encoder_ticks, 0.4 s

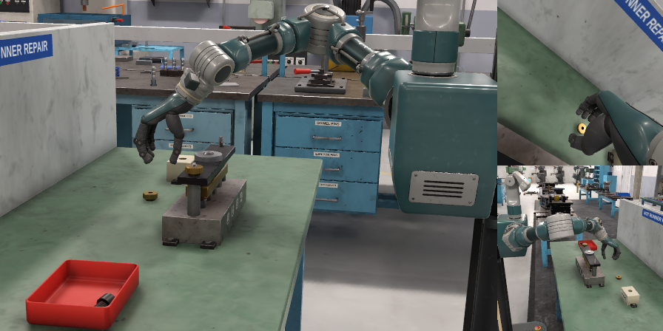R joints 124 49 -123 110 75 -57 65, 571 -154 115, -1 1 -100, 100 3 -1, 38, tips 15 20 124, 21 73 126, 4 73 126, -12 74 122, -28 76 109. Torso joints 573. Base. Camera 172 1201 450, 15 -96 -24, -99 -16 2
3458,2604,649,3301,2906,1401,2785,38,15,20,124,21,73,126,4,73,126,-12,74,122,-28,76,109,573,0,0,2048

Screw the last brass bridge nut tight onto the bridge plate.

3346,2673,656,3172,2992,1568,2413,38,15,20,124,21,73,125,4,73,126,-12,74,122,-28,76,109,574,0,0,2048
